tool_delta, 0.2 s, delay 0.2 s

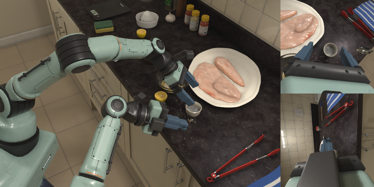R 131 681 550, 93 37 4, -34 88 -34, 1. L 190 724 733, 67 71 -22, -29 -2 -96, 90. Camera 1722, 0 70 71, 100 0 0

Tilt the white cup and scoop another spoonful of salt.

R500500500500500500499 L505519514497501505500
